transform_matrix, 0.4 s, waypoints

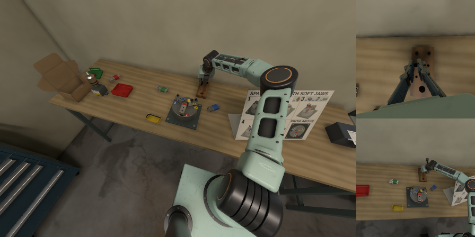R 741 206 906, 42 11 -90, 28 -96 1, 12. Base. Camera -13 156 1516, 52 17 -84, 31 -95 0
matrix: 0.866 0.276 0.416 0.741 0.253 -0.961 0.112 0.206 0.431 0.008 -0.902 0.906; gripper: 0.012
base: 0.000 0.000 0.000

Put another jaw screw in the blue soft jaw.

matrix: 0.854 0.332 0.401 0.727 0.304 -0.943 0.133 0.210 0.423 0.008 -0.906 0.960; gripper: 0.000
